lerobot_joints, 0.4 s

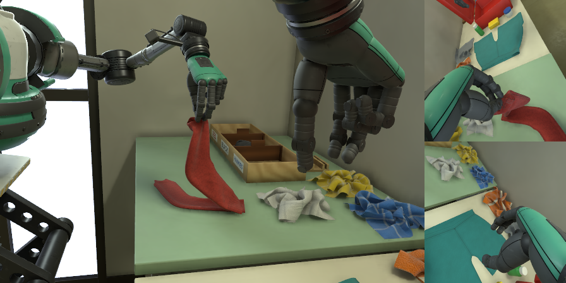R joints -4 103 23 101 112 -61 -12, 503 -380 278, -1 1 -100, 89 45 0, 49, tips 15 15 125, 23 79 126, 6 79 126, -10 40 66, -22 39 59. L joints 82 49 -59 112 96 -75 -16, 455 69 229, 0 0 -100, -25 97 0, 0, tips 16 -43 122, 24 -55 124, 6 -53 123, -10 -43 56, -22 -42 51. Torso joints 219. Base. Camera 312 -685 377, 22 94 -26, 98 -21 4
{"right_j1.pos": -3.6, "right_j2.pos": 103.2, "right_j3.pos": 22.7, "right_j4.pos": 101.0, "right_j5.pos": 112.4, "right_j6.pos": -60.9, "right_j7.pos": -12.0, "right_grip.pos": 51, "right_thumb_x.pos": 15.1, "right_thumb_y.pos": 14.8, "right_thumb_z.pos": 124.7, "right_index_x.pos": 23.3, "right_index_y.pos": 78.9, "right_index_z.pos": 125.5, "right_middle_x.pos": 6.2, "right_middle_y.pos": 79.3, "right_middle_z.pos": 125.5, "right_ring_x.pos": -10.1, "right_ring_y.pos": 40.4, "right_ring_z.pos": 65.8, "right_little_x.pos": -21.7, "right_little_y.pos": 38.9, "right_little_z.pos": 59.4, "left_j1.pos": 82.5, "left_j2.pos": 48.7, "left_j3.pos": -59.3, "left_j4.pos": 111.8, "left_j5.pos": 96.2, "left_j6.pos": -75.1, "left_j7.pos": -15.6, "left_grip.pos": 0, "left_thumb_x.pos": 16.3, "left_thumb_y.pos": -42.9, "left_thumb_z.pos": 122.0, "left_index_x.pos": 23.6, "left_index_y.pos": -54.9, "left_index_z.pos": 124.1, "left_middle_x.pos": 6.0, "left_middle_y.pos": -53.2, "left_middle_z.pos": 122.9, "left_ring_x.pos": -9.9, "left_ring_y.pos": -43.2, "left_ring_z.pos": 55.8, "left_little_x.pos": -22.1, "left_little_y.pos": -42.1, "left_little_z.pos": 51.0, "t1.pos": 219.3, "forward.pos": 0.0, "left.pos": 0.0, "turn_left.pos": 0.0}

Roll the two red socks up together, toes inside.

{"right_j1.pos": -3.6, "right_j2.pos": 103.2, "right_j3.pos": 22.8, "right_j4.pos": 100.9, "right_j5.pos": 112.4, "right_j6.pos": -61.0, "right_j7.pos": -12.1, "right_grip.pos": 51, "right_thumb_x.pos": 15.3, "right_thumb_y.pos": 14.5, "right_thumb_z.pos": 124.7, "right_index_x.pos": 23.3, "right_index_y.pos": 78.9, "right_index_z.pos": 125.5, "right_middle_x.pos": 6.2, "right_middle_y.pos": 78.9, "right_middle_z.pos": 125.5, "right_ring_x.pos": -10.2, "right_ring_y.pos": 40.5, "right_ring_z.pos": 65.5, "right_little_x.pos": -21.3, "right_little_y.pos": 38.3, "right_little_z.pos": 58.7, "left_j1.pos": 79.1, "left_j2.pos": 55.5, "left_j3.pos": -59.7, "left_j4.pos": 118.2, "left_j5.pos": 96.4, "left_j6.pos": -71.6, "left_j7.pos": -15.2, "left_grip.pos": 0, "left_thumb_x.pos": 17.3, "left_thumb_y.pos": -58.2, "left_thumb_z.pos": 115.2, "left_index_x.pos": 22.1, "left_index_y.pos": -47.2, "left_index_z.pos": 121.0, "left_middle_x.pos": 5.6, "left_middle_y.pos": -47.5, "left_middle_z.pos": 120.1, "left_ring_x.pos": -10.0, "left_ring_y.pos": -43.4, "left_ring_z.pos": 55.5, "left_little_x.pos": -21.7, "left_little_y.pos": -42.2, "left_little_z.pos": 51.2, "t1.pos": 219.1, "forward.pos": 0.2, "left.pos": 0.0, "turn_left.pos": 0.0}
